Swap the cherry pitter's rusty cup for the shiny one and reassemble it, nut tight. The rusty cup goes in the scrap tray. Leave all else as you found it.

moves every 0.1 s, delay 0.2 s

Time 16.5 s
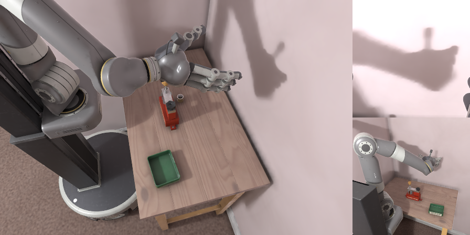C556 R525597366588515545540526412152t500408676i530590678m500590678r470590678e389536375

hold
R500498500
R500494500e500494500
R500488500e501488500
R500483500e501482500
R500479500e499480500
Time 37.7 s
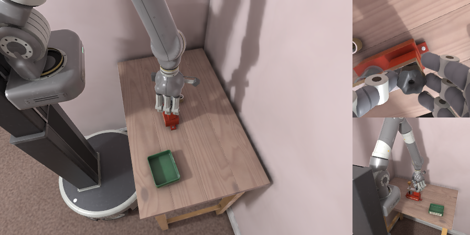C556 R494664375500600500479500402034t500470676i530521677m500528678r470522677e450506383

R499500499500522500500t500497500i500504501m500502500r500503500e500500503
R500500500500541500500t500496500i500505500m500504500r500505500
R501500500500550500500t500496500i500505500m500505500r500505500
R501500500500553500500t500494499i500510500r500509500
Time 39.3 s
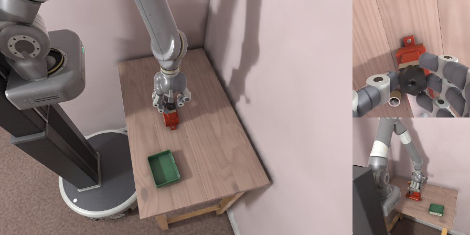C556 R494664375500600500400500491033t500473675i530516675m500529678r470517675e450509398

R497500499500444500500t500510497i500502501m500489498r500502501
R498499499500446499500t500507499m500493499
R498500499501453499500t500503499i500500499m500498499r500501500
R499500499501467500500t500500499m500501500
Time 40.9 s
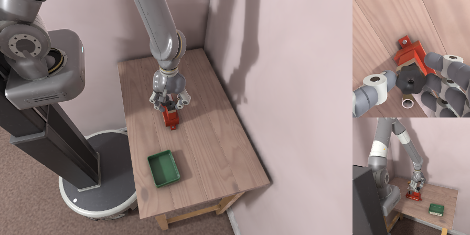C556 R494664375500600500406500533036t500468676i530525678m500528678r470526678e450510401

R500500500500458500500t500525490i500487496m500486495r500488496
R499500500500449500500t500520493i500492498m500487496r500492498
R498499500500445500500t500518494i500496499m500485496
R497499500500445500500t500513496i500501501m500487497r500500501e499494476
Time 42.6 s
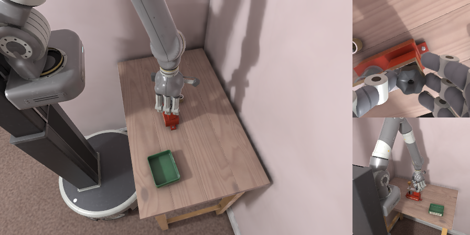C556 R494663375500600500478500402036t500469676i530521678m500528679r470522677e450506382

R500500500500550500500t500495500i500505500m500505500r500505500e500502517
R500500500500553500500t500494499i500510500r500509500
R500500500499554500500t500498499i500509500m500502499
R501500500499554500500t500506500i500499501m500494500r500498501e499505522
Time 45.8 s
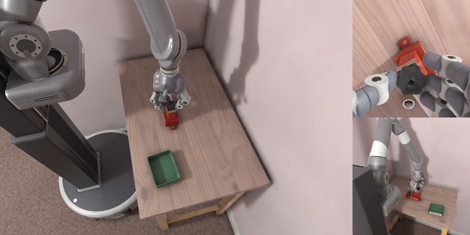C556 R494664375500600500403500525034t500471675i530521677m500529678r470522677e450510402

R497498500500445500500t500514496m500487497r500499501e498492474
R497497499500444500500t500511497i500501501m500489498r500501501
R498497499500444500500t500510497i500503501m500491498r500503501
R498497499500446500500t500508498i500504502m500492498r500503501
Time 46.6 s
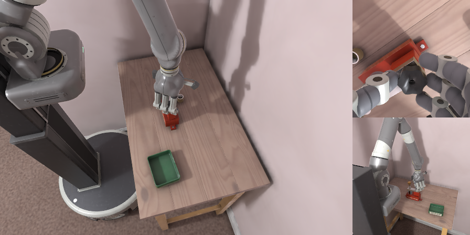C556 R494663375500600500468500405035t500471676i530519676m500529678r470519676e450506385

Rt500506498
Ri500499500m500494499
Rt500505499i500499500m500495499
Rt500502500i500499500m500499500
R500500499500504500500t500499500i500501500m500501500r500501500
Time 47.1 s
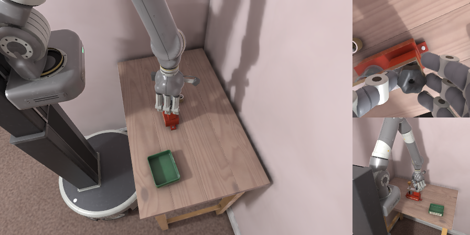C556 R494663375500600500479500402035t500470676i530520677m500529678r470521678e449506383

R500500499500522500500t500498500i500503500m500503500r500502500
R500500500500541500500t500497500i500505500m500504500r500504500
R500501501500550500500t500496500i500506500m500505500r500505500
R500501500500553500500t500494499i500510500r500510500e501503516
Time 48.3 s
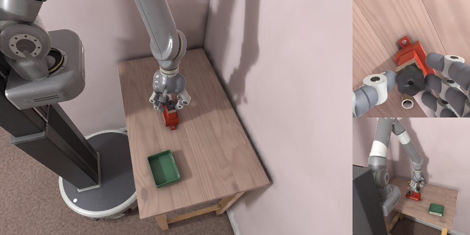C556 R493664375500600500406500533036t500468676i530526678m500528678r470526678e450510402

R500499500500458500500t500525490i500489496m500486496e500493478
R498499500500448500500t500523492i500492498m500484496r500492498
R497499500500445500500t500517495i500498500m500486497r500498500
R497498500500444500500t500513496i500502501m500487497r500502501
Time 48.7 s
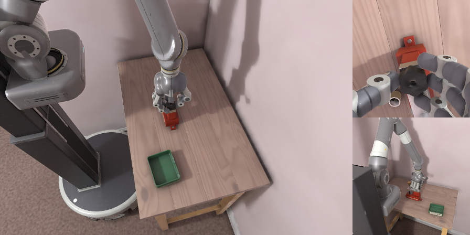C556 R494664375500600500400500501032t500474674i530516675m500530678r470515675e450509398

R497498499500444500500t500509498i500505502m500489498r500504502
R497498498501446500500t500505498i500504501m500493498
R498498498501453500500t500502499i500499500m500498500r500499500
R498499499500467499500t500501499i500497499m500501500r500498499
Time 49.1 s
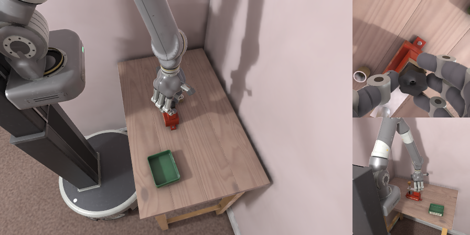C556 R494664376500600500439499421033t500473675i530516675m500530678r470515676e450507389

R499499499500500499500t500500499i500499499m500503500r500500499
R499499499500533500500t500499499i500502499m500504500r500502499
R500500499500550500500t500498499i500504500m500505500r500504500e500502514
R500500500500554500500t500494500i500514502m500505500r500514502
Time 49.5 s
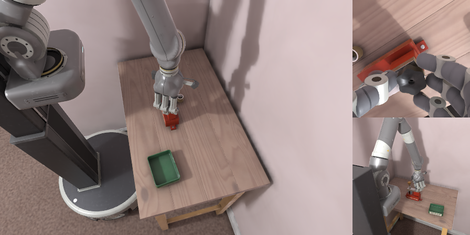C556 R493663375500600500458500409038t500470675i530515675m500531678r470515675e450506385

R500501499500554500500t500493501i500514503m500501500r500515503
R500501500500554500500t500497501i500505503m500494500r500506503
R500500501500553500500m500494500
R500500500500550500500m500494500
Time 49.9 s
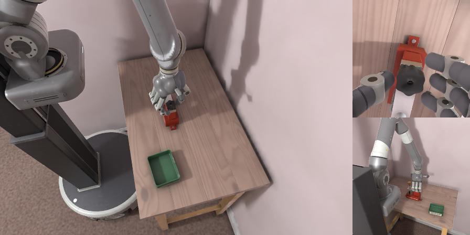C556 R493664375500600500409500459047t500465675i530526676m500535679r470526677e450507392

R500500500500538500500i500501500m500498500r500499500
R500501500500521500500t500508498i500497499m500496499r500496499
R500500500500497500500t500519494i500491497m500491497r500491497
R500500499500475500500t500529490i500485495m500485495r500485495
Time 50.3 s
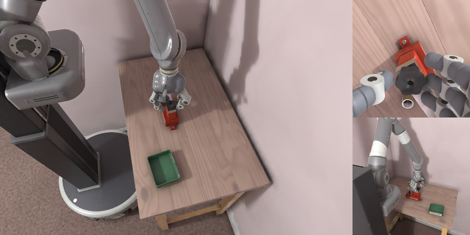C556 R493664375500600500404500529041t500464676i530526678m500529678r470526678e450510401

R500499499500458500500t500526490i500487496m500485495e500494479
R499498500500449500500t500523492m500482495r500491498
R497498500500445500500t500518494i500497500m500483496r500497500
R497497499500444500500t500513496i500501502m500485497r500501501
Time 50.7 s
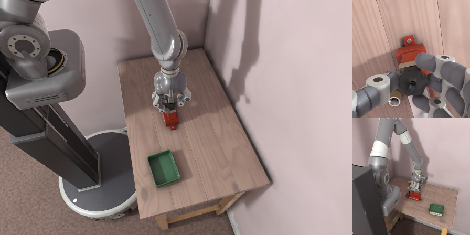C556 R494664375500600500400500501033t500473674i530514674m500529678r470513674e450509398

R497497499500444500500t500509498i500504503m500488498r500505502
R498497499500446499500t500506499i500506503m500490498r500506503
R499497499501453499500t500503499i500506502m500492498r500506502
R499497499501463500500t500502499i500505501m500493498r500505501e498496481
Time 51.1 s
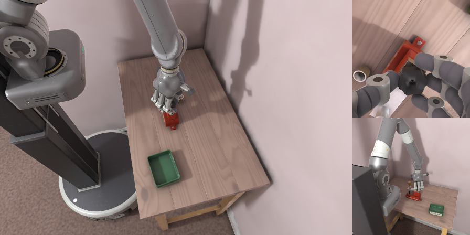C556 R494663376500600500439499420034t500472675i530513676m500529679r470513675e450507389

R500497499500479500500t500501499i500504501m500494498r500504501
Ri500503501m500495499r500503501
Rt500502500i500503501m500495499
Rt500505499i500501500m500494498
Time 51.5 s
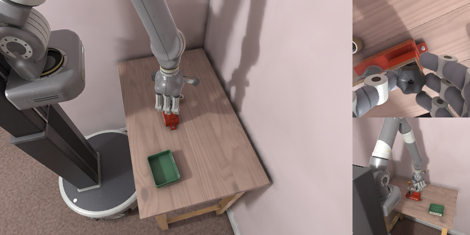C556 R494663375500600500480500402035t500469676i530519677m500528679r470519677e449506383

Rt500504499m500495499
R500500500t500501500i500499500m500499500
R500500500500505500500t500499500i500501500m500501500
R500501500500522500500t500497500i500502500m500502500r500502500
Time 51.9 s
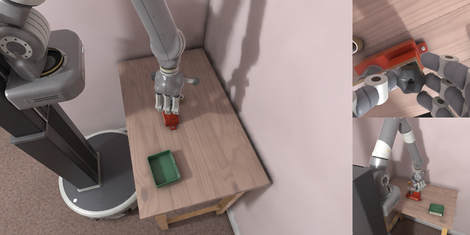C556 R494663375500600500479500402035t500469676i530520678m500528679r470520677e449506383

R500501500500540500500t500496500i500504500m500504500r500504500
R499501500500550500500t500495500i500505500m500505500r500505500
R499501500500554500500i500511500m500504499r500511500
R500501500500554500500t500499499r500510500e501504519
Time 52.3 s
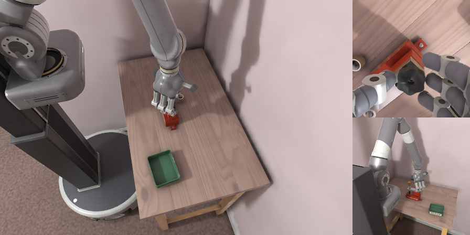C556 R494663375500600500441500419041t500466676i530523678m500531679r470522677e450506386

R500501500500553500500t500505500i500499501m500493500r500500501
R500501500500553500500i500496501m500495500
R500501500500550500500i500495500m500494500r500496500
R500500500500537500500t500505500i500497500m500496500r500497500
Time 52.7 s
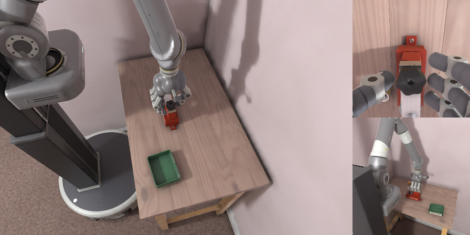C556 R493664375500600500401500489041t500466676i530529678m500531679r470529678e450508394

R500500500500521501500t500505499i500497499m500496499r500497499
R500500500500498500500t500515495i500492497m500491497r500492497
R500500500500475500500t500522491i500488496m500487495r500489496
R499499500500458500500t500518493i500492497m500489496r500492497e499494480
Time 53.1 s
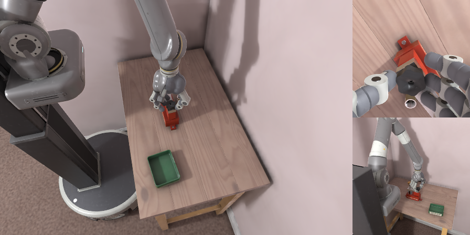C556 R494664375500600501406500535035t500469676i530526678m500528679r470525678e450510402

R499499500500449500500t500516495m500487497r500496500
R498498500500445500500t500513496i500500501m500487497r500500501
R498498500500444500500t500511497i500501501m500488497r500501501
R498498499500444499500t500509498i500502502m500490498r500502501
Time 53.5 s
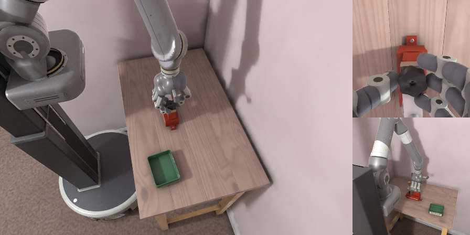C556 R494664375500600500404500471033t500473675i530516675m500529678r470516675e450509395

R498498499500446499500t500506499i500502501m500493499e498494475
R499498499500453500500t500503499i500500499m500498500r500501500
R499498499500467500500t500500499m500501500
R499498499501501500500t500499499i500501499m500503499r500501499
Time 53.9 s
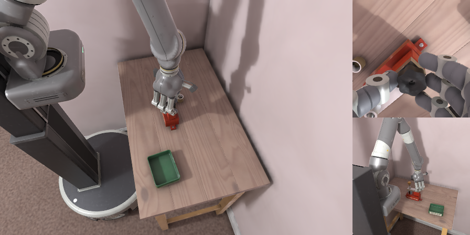C556 R494664375500600500455500411034t500471676i530518676m500529679r470517676e450506386

R499499500501534500500t500498499i500504500m500504499r500503500
R500500500500550500500t500497500i500505501m500505500r500504500
R501501500500554500500t500494500i500512502r500512502
R501501500500554500500t500494500i500512502m500501500r500512502
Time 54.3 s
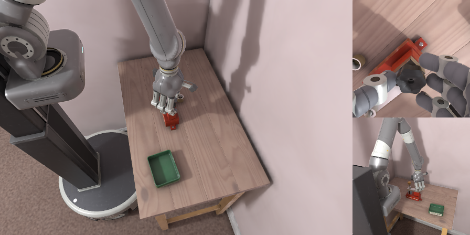C556 R493663375500600501441500419040t500468675i530519675m500532678r470519676e450506385

R500500499500553500500t500503500i500503502m500495499r500503502
R500501500499552500500t500504500e500506521
R500501500499550501500i500497501m500495500
R500500500500538500500t500504500i500498500m500496500
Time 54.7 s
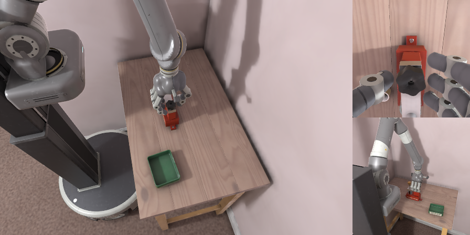C556 R494663375500600501401500489043t500465675i530528678m500532678r470528678e450508395

R500500500500522500500t500504500m500496500
R500500500500497500500i500499500m500501500
R500500500500475500500t500504499i500497499m500498499r500497499
R499500500500458500500t500515496i500492498m500491498r500492498
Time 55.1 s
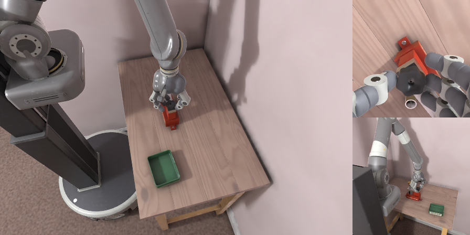C556 R494664375500600500406500534036t500469676i530526678m500528678r470525678e450510402

R499499500500449500500t500524491i500487496m500485496r500487496
R499498500500446500500t500522492i500490497m500487497r500490497
R498498500500445500500t500519493m500485496
R498498499500445500500t500513496i500500501m500488498r500500501
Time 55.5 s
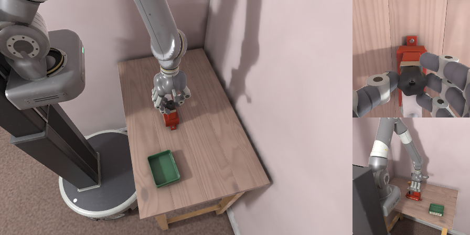C556 R494664375500600500405500470033t500473675i530517675m500529678r470516675e450508396

R498497499500447500500t500509498i500503502m500490498r500503502e498494475
R498497499501454500500t500506498i500505502m500492498r500505502
R499497498501464500500t500504499i500505502m500493499r500505502
R499497499500480500500t500503499i500505501m500494498r500504501
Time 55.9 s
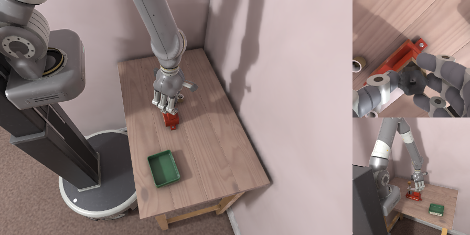C556 R494663376500600499448499415033t500473675i530515675m500529679r470515675e450506387

R499497499500493500500t500503499m500495499r500503501
Rt500502499i500503501m500496499r500503501
hold
Rt500502499m500497499
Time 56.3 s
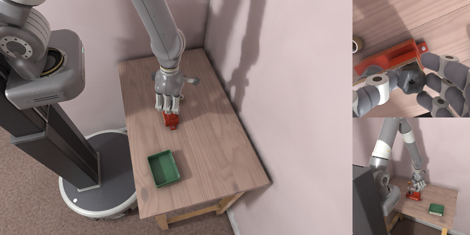C556 R494663375500600500480500402035t500470676i530521677m500529679r470520677e449506383

R500500500500501500500t500501500i500499500m500499500r500499500
R500501500500505500500t500499500i500500499m500501500r500499499
R500501500500522500500t500498500i500501499m500503500r500501499
R499501500500541500500t500497500i500504500m500504500r500503500
